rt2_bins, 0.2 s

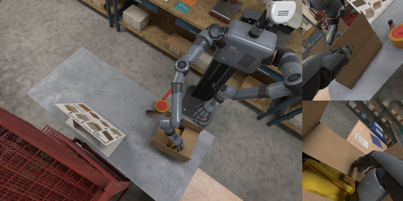R 711 -150 109, 6 -3 -100, 28 96 -1, 96, tips 18 -10 122, 29 106 124, 6 107 125, -18 107 121. L 442 -51 167, 6 -2 -100, -91 42 -7, 28, tips 58 -103 74, 33 -143 96, 6 -153 102, -22 -145 97. Base. Camera 1035 -256 1299, -40 -12 -91, -42 90 7

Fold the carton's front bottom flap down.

0 128 128 128 128 128 128 0 127 127 127 128 128 128 128 128 128 128 128 128 128 128 128 128 128 128 180 128 128 128 128 128 128 128 128 128 128 128 128 128 128 128
